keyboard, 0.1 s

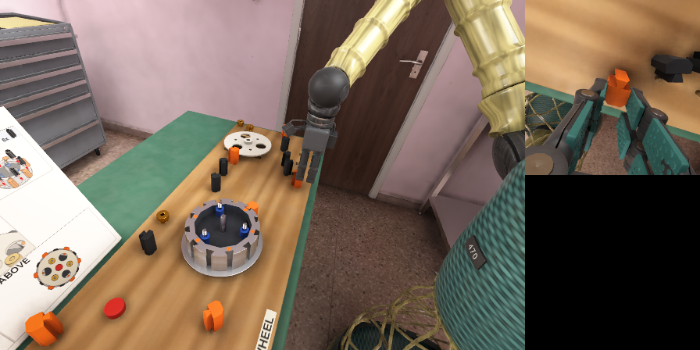R 163 397 554, 0 100 0, 26 0 97, 22. Camera 463, 6 60 80, 99 -10 0

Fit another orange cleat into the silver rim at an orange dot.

> a2 r9 s3 e1 x21
